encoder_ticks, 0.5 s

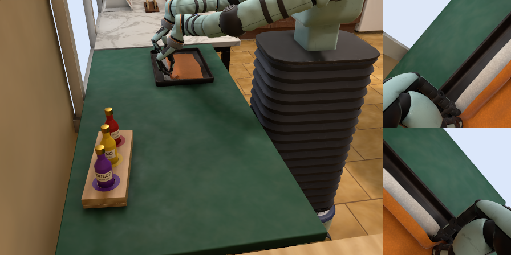R joints 30 45 -27 84 63 -77 43, 524 -320 31, -17 -1 -98, 98 7 -17, 0, tips 12 28 105, 21 37 104, 3 39 106. L joints 71 -1 -76 50 62 -81 101, 509 -104 31, -17 -1 -98, -98 -7 17, 0, tips 13 -28 104, 18 -37 104, 6 -36 104. Torso joints 306. Base. Camera 538 1165 604, -8 -83 -55, -100 10 0
2388,2556,1736,3006,2760,1176,2540,0,12,28,105,21,37,104,3,39,106,2853,2031,1188,2618,2758,1123,3201,0,13,-28,104,18,-37,104,6,-36,104,306,0,0,2048

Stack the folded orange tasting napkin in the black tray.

2388,2555,1736,3005,2760,1176,2539,24,13,17,104,19,60,106,3,61,106,2852,2032,1188,2618,2758,1123,3201,26,13,-16,105,18,-60,106,4,-62,106,306,0,0,2048
